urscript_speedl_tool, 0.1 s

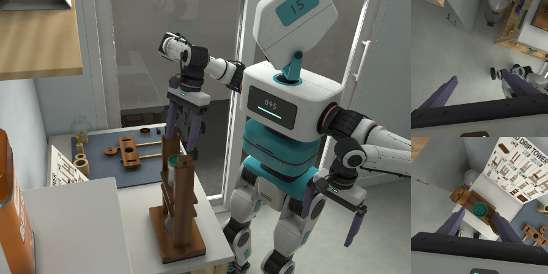R -46 639 958, -16 97 -18, -74 1 68, 81. L 382 776 755, 0 100 0, -69 0 72, 128. Base. Camera 1042, 3 54 84, 100 -5 0

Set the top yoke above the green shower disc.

speedl(in_tool([-0.012, 0.090, -0.170, 0.06, -0.01, 0.36]), a=5) # right
rq_move(93) # right
speedl(in_tool([0.000, 0.000, 0.000, 0.00, 0.00, 0.00]), a=5) # left
rq_move(0) # left
set_base([0.000, 0.000, 0.00])
